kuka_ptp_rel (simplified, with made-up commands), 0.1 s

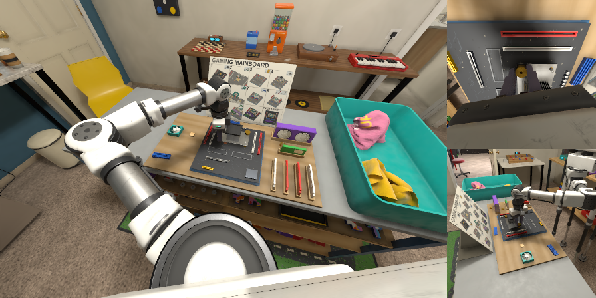R joints -49 98 89 108 82 89 39, 714 -44 888, 0 0 -100, 99 -13 -1, 22. Torso joints 584. Base. Camera 246 -9 1371, 63 -7 -77, -11 -99 0

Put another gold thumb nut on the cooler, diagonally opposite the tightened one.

PTP_REL {A1 -0.03, A2 -0.48, A3 -0.31, A4 -0.11, A5 0.24, A6 0.29, A7 11.00}
GRIP(17.2)
